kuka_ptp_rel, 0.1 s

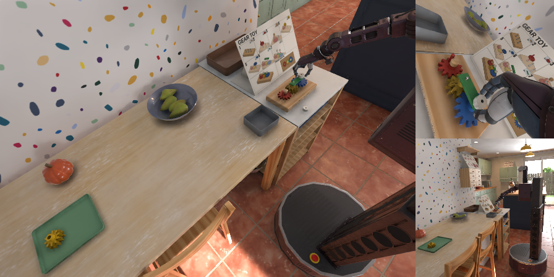R joints 91 51 -118 85 96 -27 -4, 568 -221 99, 0 -1 -100, 81 58 -1, 31, tips 12 17 104, 19 61 105, 5 61 105, -8 34 55, -18 33 49. Torso joints 631. Base. Camera 54 605 809, 54 -25 -81, -55 -83 -11

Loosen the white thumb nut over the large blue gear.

PTP_REL {A1 -0.22, A2 0.21, A3 0.49, A4 2.23, A5 -10.74, A6 -2.48, A7 14.95}
GRIP(31.3)
